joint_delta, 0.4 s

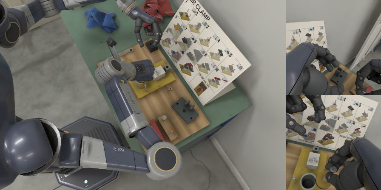R joints 29 78 -93 117 37 -86 107, 456 -26 232, 9 28 -96, 97 -24 2, 4, tips 15 37 123, 23 54 125, 6 57 125, -10 42 56, -22 42 51. L joints 46 58 -70 81 110 -58 2, 523 42 285, -34 -76 -56, -86 49 -13, 34, tips 15 -22 124, 24 -71 125, 7 -71 125, -10 -40 66, -22 -39 59. Torso joints 696. Base. Camera 267 -411 1049, 16 33 -93, 88 -48 -2

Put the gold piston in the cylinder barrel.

R410453440414424511548496t502524489i497488495m499486492r500500501l500500500 L501499499502499501500500i500500500m500500500r500500500l500500500 T501 B500500500
